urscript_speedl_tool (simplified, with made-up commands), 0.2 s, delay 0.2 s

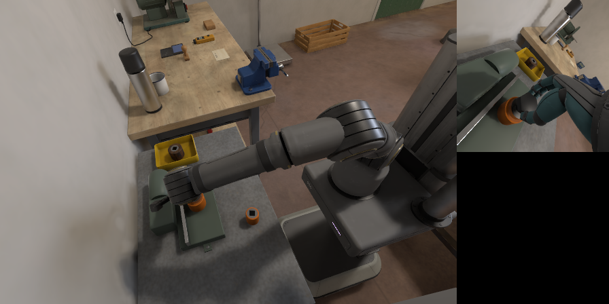R -172 548 328, -1 100 0, -26 0 97, 34, tips 10 17 104, 20 62 105, 4 64 105. Base. Camera 672, -8 76 64, 99 11 0

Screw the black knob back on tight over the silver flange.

speedl(in_tool([0.000, 0.000, 0.000, 0.00, 0.00, 0.00]), a=5)
rq_move(133)
set_thumb([0.004, -0.012, 0.000])
set_index([0.000, 0.009, 0.000])
set_middle([0.000, 0.013, -0.004])
set_base([0.000, 0.000, 0.00])
